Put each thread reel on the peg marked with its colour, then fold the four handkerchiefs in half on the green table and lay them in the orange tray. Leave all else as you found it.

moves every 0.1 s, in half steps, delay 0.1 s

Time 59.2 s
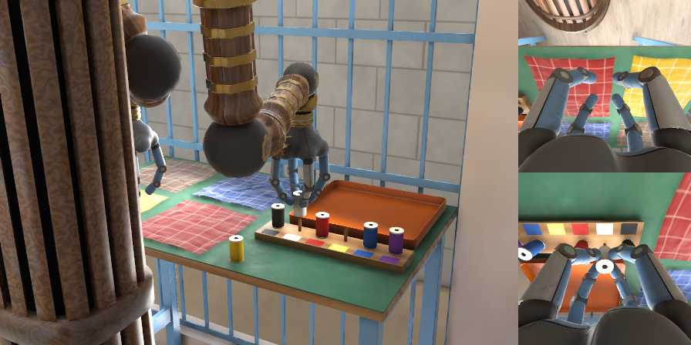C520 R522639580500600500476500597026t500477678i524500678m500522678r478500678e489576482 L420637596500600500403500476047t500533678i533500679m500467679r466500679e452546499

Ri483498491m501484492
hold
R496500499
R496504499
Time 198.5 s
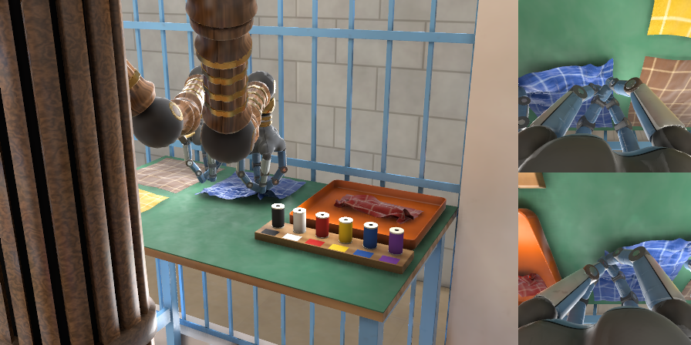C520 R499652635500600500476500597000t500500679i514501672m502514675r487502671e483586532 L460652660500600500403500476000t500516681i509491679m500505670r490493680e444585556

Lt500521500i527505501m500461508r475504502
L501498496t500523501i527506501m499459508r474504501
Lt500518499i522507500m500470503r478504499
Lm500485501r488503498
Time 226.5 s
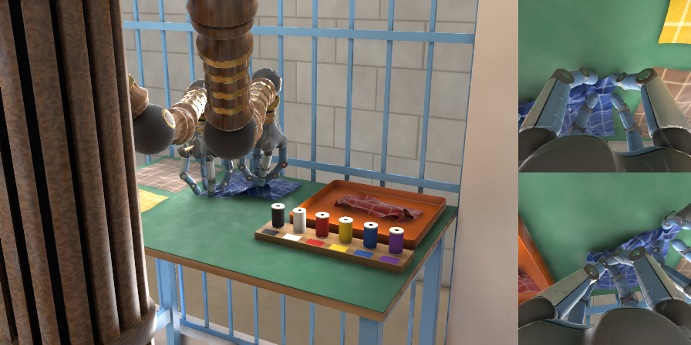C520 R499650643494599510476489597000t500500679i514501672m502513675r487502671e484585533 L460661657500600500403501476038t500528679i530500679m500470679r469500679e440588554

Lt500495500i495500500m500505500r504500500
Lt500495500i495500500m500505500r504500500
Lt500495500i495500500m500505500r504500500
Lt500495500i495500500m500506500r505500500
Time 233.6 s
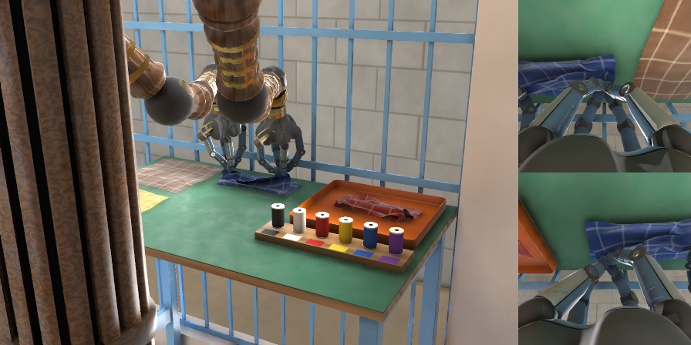C520 R515651666511598518475485596000t500500679i513501672m502513675r487502671e490571550 L474652684509598515403512477000t500506679i511499680m500490679r487496679e449576571

R501500498502500499500 L499500498502500499500
R501504498504500499500 L502504499505500496500
R502508499505500496500 L502508499507500496500
R502510501507500496500 L502510501509500495500
R502512501509500495500 L503510503511500493500e497506490
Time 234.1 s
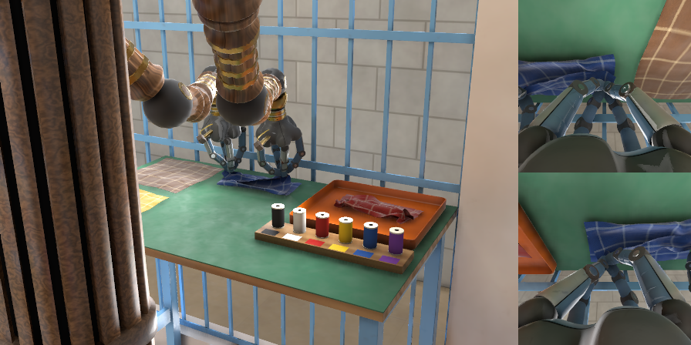C520 R516653666513597521475482595000t500500679i513501672m502513675r487502671e489573548 L475654685512597520404516478000t500506679i511499680m500490679r487496679e447578568

R502514501509500494500 L503510503511500493500
R504512501509500494500 L502510501511500493500
R504512501509500495500 L502510501511500493500
R502510501 L502508501509500495500
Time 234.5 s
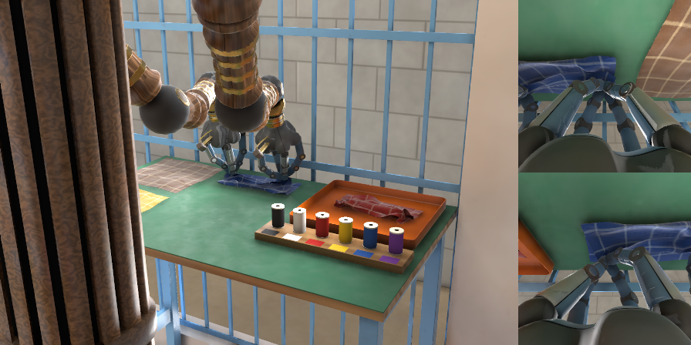C520 R517656668517595528474477594000t500500679i513501672m502513675r487502671e489576545 L476656687517595527405523479000t500506679i511499680m500490679r487496679e445581565

R502506499504500499500t500525483m498473481 L502504499t500474482i463501471m500537472r535504473
Rt500513491i488499493m498481488r508498495 L501500498502500499500t500485488i474500480m500525481r525504481
Rt500492498i502499501m498499498r496498503 Lt500505496i498500494m500501494r503504493
R499498498t500476500i512499506m498513504r487498508 L499498498t500518501i516500500m500483501r488503499
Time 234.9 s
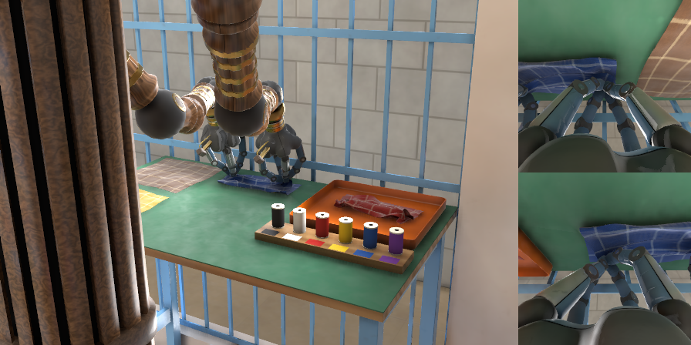C520 R517657668517594529474476594000t500499679i513500672m502512674r486501671e489576545 L476657687518594529405524480000t500507679i512501680m500491678r486497679e445582564

Rt500477501i513501506m498516505r487500508 Lt500520501i515499500m500481501r486503501
Rt500482502 Lt500517502r486501503
Rt500493500 Lt500506500m500493501r494501501
Rt500497499i502500501r499500500 Lr498500501
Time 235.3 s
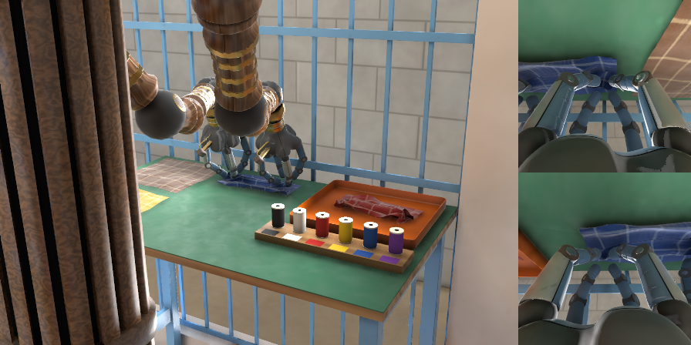C520 R517657668517594529474476594033t500474680i526500678m500527679r473500679e489576545 L476657687518594529405524480036t500528679i527500679m500473678r472500679e445582564

Lt500499500
hold
Lr501500500
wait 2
R502496501501500498500 L502498501502500499500
R505496505 L507498504
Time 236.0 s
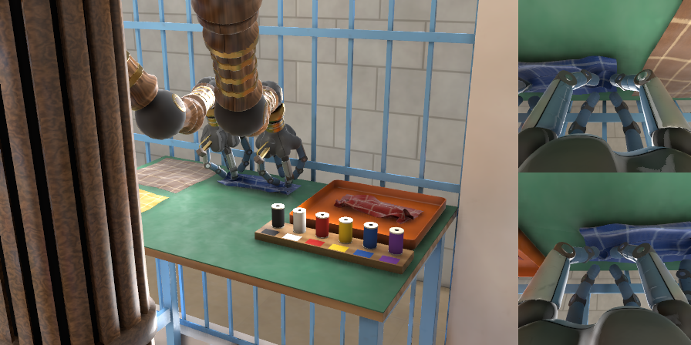C520 R517657669518594529474476593035t500473679i527500679m500527679r473500679e489576545 L477657688518594530405524480035t500527679i527500679m500472679r473500679e445582564

R506498509504500499500 L510496508503500497500
R509498510506500498500 L513496511503500497500
R509498510503500497500 L514498513503500497500
R509496512503500497500 L514496515505500496500
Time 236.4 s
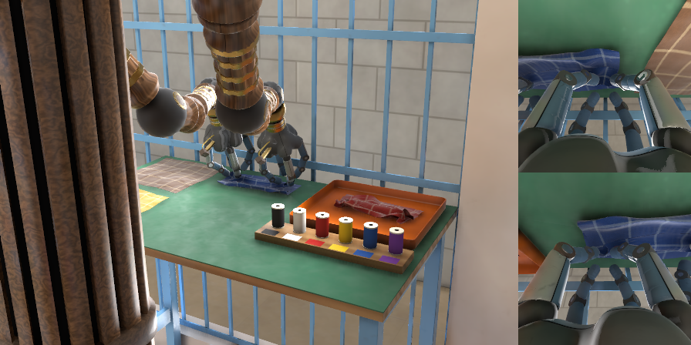C520 R519657671519593532474474593035t500473679i527500679m500527679r473500679e490574546 L479657690520593532406527481035t500527679i527500679m500472679r473500679e445581566

R509496512505500496500 L512498513506500498500
R508496512 L511496511504500499500
R505496509504500499500 L510496508503500497500
R504496505 L508498506
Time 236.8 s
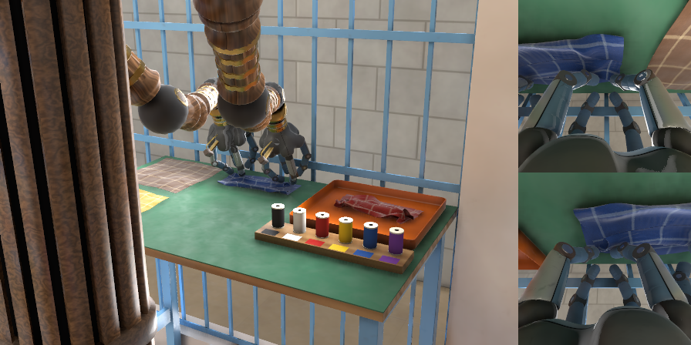C520 R521657675521592534473472592035t500473679i527500679m500527679r473500679e490572548 L482657694521591534406529481035t500527679i527500679m500472679r473500679e446580567

R502498499
R502496499
L499496498
hold
hold
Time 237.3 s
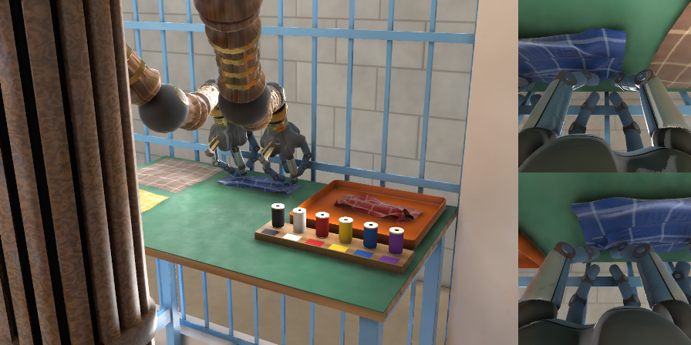C520 R521657675521592534473471592035t500473679i527500679m500527679r473500679e491572549 L482657694521591535406529481035t500527679i527500679m500472679r473500679e446580568

hold
R499492496498500501500 L501492496499500502500
R499484496497500503500 L501484498497500503500
R500476500493500506500 L502476499493500504500
R499472498489500507500t500498500i502500500m500501500r498500500 L501474496489500507500t500501500i501500500m500499500r498500500
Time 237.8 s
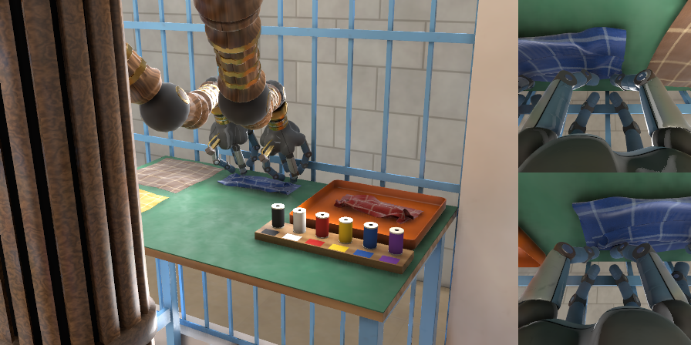C520 R521655675519593533474473593035t500473679i527500679m500527679r473500679e491570551 L483655694520592533406527481035t500527679i527500679m500472679r473500679e447578570

R495474489488500508500 L499476488486500508500e521470525
R488482478484500509500t500498500i503500500m500503500r497500500 L496482476486500510500t500503500i503500500m500498500r497500500e520474521
R479488468482500509500t500498500 L490490463484500511500t500502500m500498500
R472494458482500511500t500498500i502500500m500503500r497500500 L488494456482500511500t500502500i503500500m500497500r498500500
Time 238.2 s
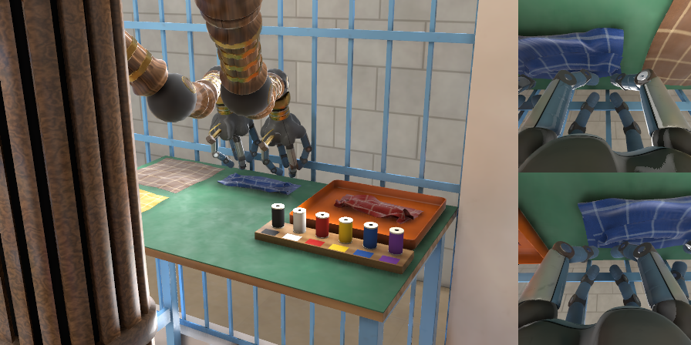C520 R518651671513597521475483595040t500470679i530500679m500530679r470500679e492566554 L481651689513597521404518478039t500530679i530500679m500471679r470500679e451574572

R471498454482500511500t500498500i502500500 L487496452482500511500t500502500r498500500
R471498456482500511500 L487498452482500511500
R472502460484500511500m500501500 L487502458482500511500i501500500
R478506466486500508500 L488506464486500510500
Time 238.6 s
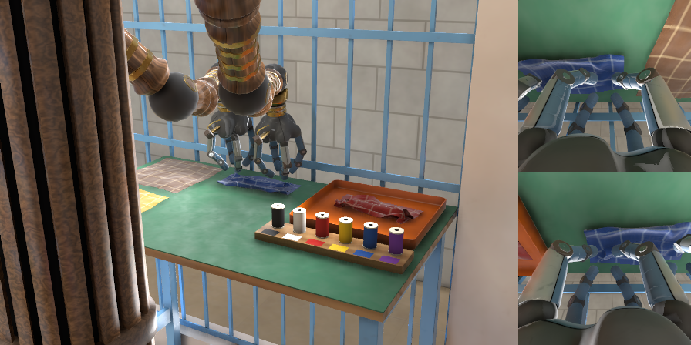C520 R512651663506599510476492597043t500469679i532500679m500531679r468500679e490567553 L478651680506599510403508477043t500532679i531500679m500469679r469500679e451574571

R485510475488500508500 L492510471489500507500
R488512480491500506500 L492512479491500505500
R492510486495500504500 L494510485493500504500
R493506489494500502500 L497508488495500504500
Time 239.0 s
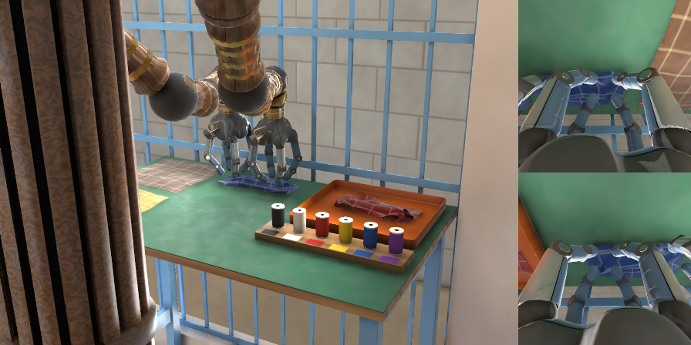C520 R509654658501600502476498597044t500469679i532500679m500532679r468500679e491566554 L476653675501600502403502476043t500532679i532500679m500469679r468500679e451574571

R496500493 L498502492
hold
hold
hold
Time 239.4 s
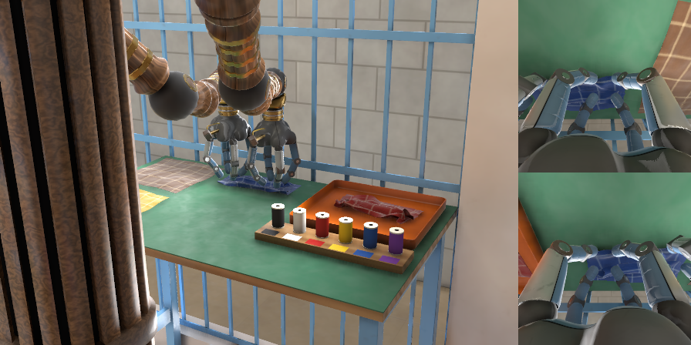C520 R508654657500600500476500597044t500469679i532500679m500532679r468500679e491565555 L476654674500600501403500476043t500532679i532500679m500469679r468500679e451574572

R501502496 L499502498
R501508498 L499508496
R499512498 L499512496e503494510
R499514496 L499516496e503494510
R500516494 L499516496
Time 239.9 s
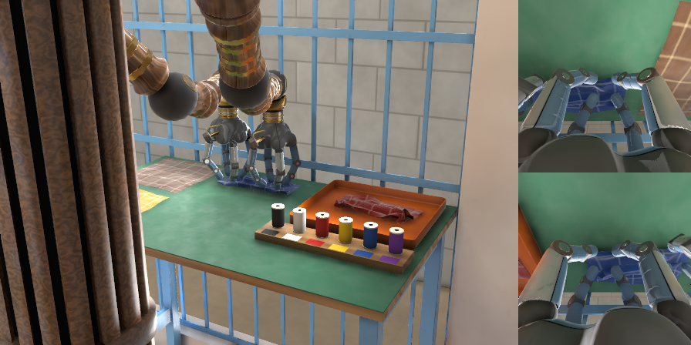C520 R508657657500600500476501597044t500469679i532500679m500532679r468500679e491564556 L476657674500600500403500476043t500532679i532500679m500469679r468500679e451574572

R501516496 L496516495
R499512498 L498514494
R499506496 L499510496
R501502496
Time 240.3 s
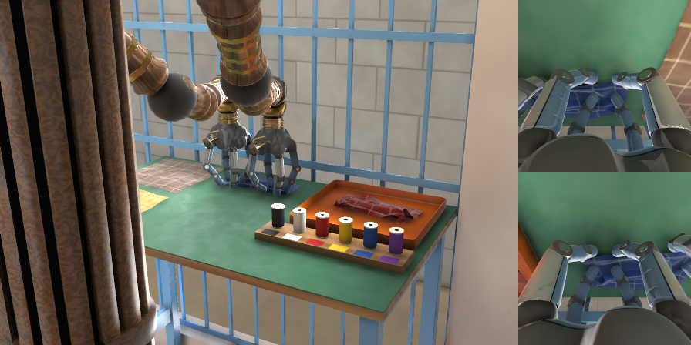C520 R508660657500600500476501597044t500469679i532500679m500532679r468500679e492563557 L476661673500600500403500476043t500532679i532500679m500469679r468500679e450574572

hold
hold
Rt500503500i497500500m500497500r502500500 Lt500497500i497500500m500503500r503500500
Rt500505500i495500500m500495500r505500500 Lt500495500i495500500m500505500r506500500
Rt500505500i495500500 Lt500495500i495500500
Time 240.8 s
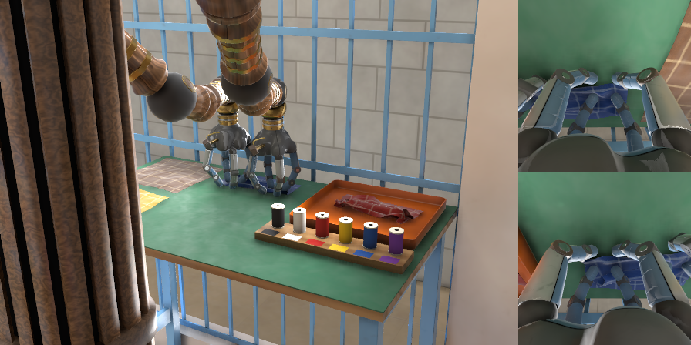C520 R508661657500600500476500597041t500470679i531500679m500531679r469500679e492563557 L476661673500600500403500476041t500530679i531500679m500470679r470500679e450574572

Rt500505500i495500500m500495500r505500500 Lt500495500i495500500m500505500r506500500
Rt500505500i495500500m500495500r505500500 Lt500495500i495500500m500505500r506500500
Rt500505500i495500500m500495500r505500500 Lt500495500i495500500m500505500r506500500
Rt500505500i494500500m500494500r505500500 Lt500495500i494500500m500506500r506500499
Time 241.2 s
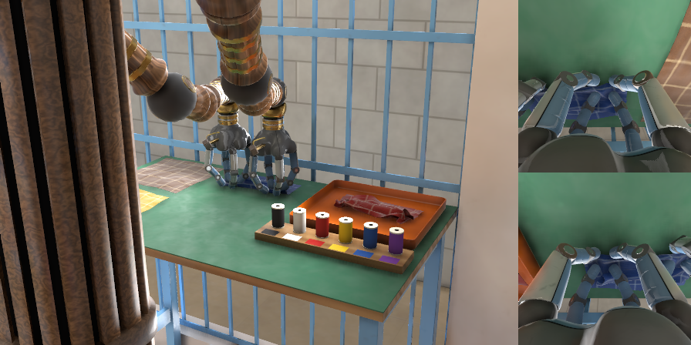C520 R508661657500600500476500597029t500477679i524500679m500525679r475500679e492563557 L476661673500600501403500476028t500523679i524500679m500476679r477500680e450574572

Rt500505500i494500500m500494500r505500500 Lt500495500i494500500m500506500r507500499
Rt500505500i494500500m500494500r505500500 Lt500495500i494500500m500506500r506500500
Rt500505500i494500500m500494500r506500500 Lt500495500i494500500m500506500r505500500
Rt500505500i494500500m500493500r506500500 Lt500495500i494500500m500507500r506500500
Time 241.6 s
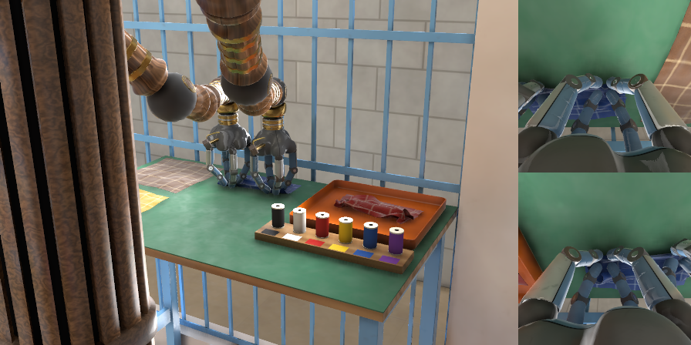C520 R508661657500600500476500597017t500483679i518500680m500519680r481500679e492563557 L476661673500600501403500476016t500517679i518500680m500482680r483500679e450574572

Rt500505500i493500499m500493499r506500499 Lt500495500i493500499m500507499r506500499
Rt500506500i493500499m500492499r507500499 Lt500495500i492499499m500509498r506500499
Rt500506500i492500499m500492499r506500500 Lt500495500i491499498m500505498r506500499
Rt500506499i497500498m500497498r505500499 Lt500494500i490499499r506500500
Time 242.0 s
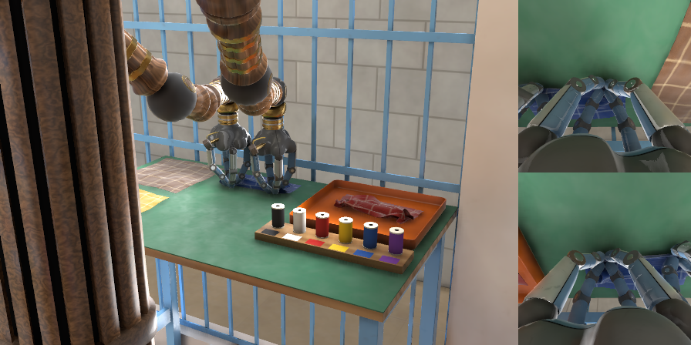C520 R508660657500600500476500597006t500489680i514499681m500515681r487500679e492563557 L476661673500600501403500476008t500512680i515502682m499484682r489500680e450574572

R500502494500500500500t500508499r507500499 Lt500493499i495498497r508501501
Rt500508500r509499501 Lt500492499r509501499
Lt500488497i484499494m501512494r513501494
Rt500509495i491500496m500491496r513499495 Lt500481488i469500486m500526485r527502484
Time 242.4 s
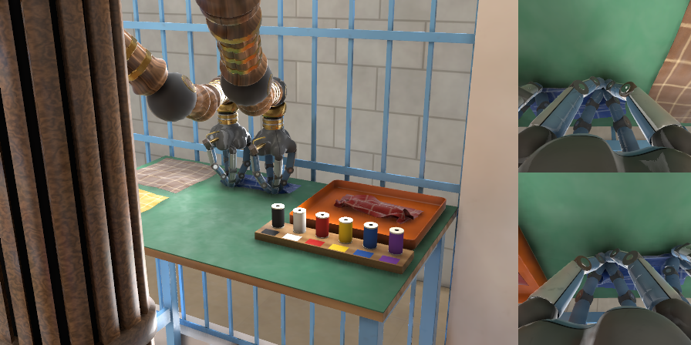C520 R508660657500600500476500597004t500491683i514500680m501514680r490501684e492563557 L475660673500600501403500476003t500509683i513499682m500486680r491498683e450574572

Rt500521488i477500486m499477487r525499482 Lt500473480i456501475m500537475r541502473
Rt500531481i465500476m499466477r538498471 Lt500470477i452501468m499539471r546502468
Rt500534478i463500472m499464472r542498465
Rm499466474r542498467
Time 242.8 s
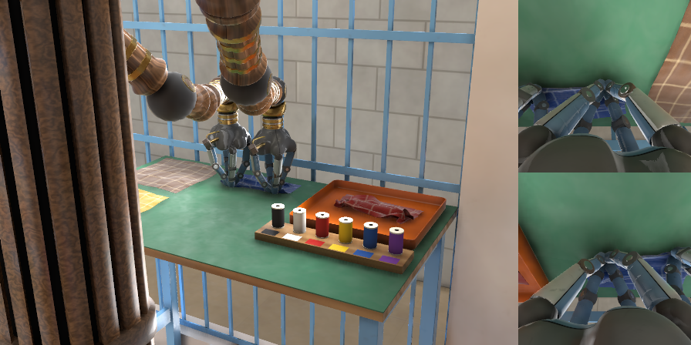C520 R508660657500600500476500597000t500493682i511500679m501510678r491502683e492563557 L476660673500600501403500476000t500509681i509500683m501489679r493499683e450574572

Rt500532479
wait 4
R501498498502500499500 L499496498
R501492498504500499500 L502490499501500498500
R502484499505500496500 L502484501505500496500
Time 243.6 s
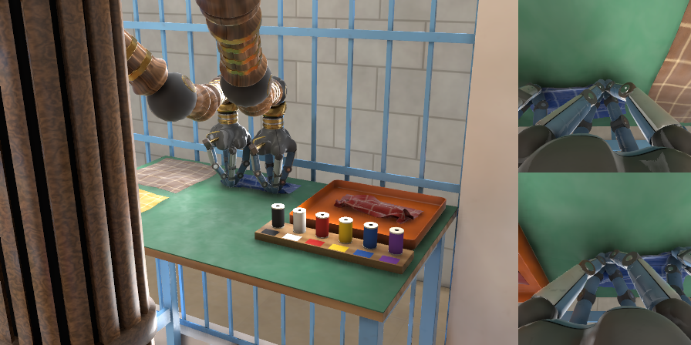C520 R508660657500600501476499597000t500494682i511500679m501509678r490502682e491565555 L476660674501600501403501476000t500509681i509500683m501489679r493499683e450574572

R500478500505500496500 L502478501505500496500
R500474500505500496500 L502474501505500496500
R502474501507500496500 L502474501507500496500
R502476499507500496500e490508494 L502476501507500496500
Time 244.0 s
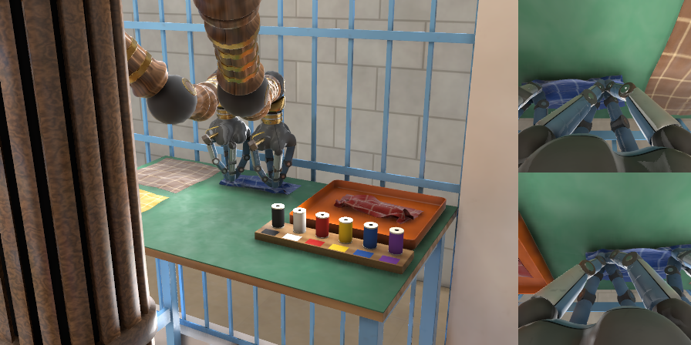C520 R509655658503600505476496597000t500494682i511500679m501509678r490502682e490569552 L476655675504600506403505476000t500509681i509500683m502489679r493499683e450576569

R502476499505500496500e491504496 L503478503505500496500
R500482500503500497500t500515488i480500488m499482489r524498483 L502482501504500499500t500493495i491500492m499508496r507501493
R502488499504500499500 L502488499504500499500t500494496i493500493m499506497r506501494
R502490499t500517486i477500485m500479486r527498480 L500492500t500492494i490499491m499508495r509500491
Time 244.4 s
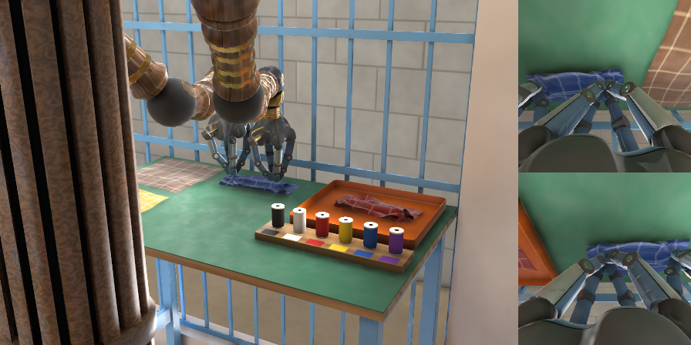C520 R509651659505599509476493597000t500492681i511500679m500509678r490501682e488572549 L477651676505599509403508477002t500511681i511501683m501489680r490499682e451576567

Rt500519486i476501483m500478485r529499479 Lt500490494i486498491m499511494r513500491
Rt500517489i480502487m501483488r525499483 Lt500494496i491499494m499506496r508500494
Rt500510494i489502494m501492495r515499491 Li491499495m499506497r508501496
Rt500506496i495503497m501498498r509498494 Lt500495497i492499495m499505497r507501496
R499500496t500496498i505503499m502507500r499499497 L499500496t500505499i502500498m499496499r497501498
